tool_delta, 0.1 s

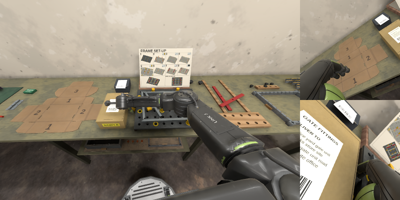R -118 547 464, 13 99 8, 6 -8 99, 39, tips 15 20 125, 23 74 126, 6 74 125, -10 40 66, -21 39 60. L -471 213 120, 0 100 0, 18 0 -98, 96, tips 15 12 123, 21 -106 124, 4 -106 125, -13 -107 122, -28 -104 102. Base. Head -10 45. Camera 1391, 0 71 71, 100 0 0

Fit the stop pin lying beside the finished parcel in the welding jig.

R501499505500500500499t500500500i500500500m500500500r500500499l500500500 L500500500500500500500 B500500500 E500500
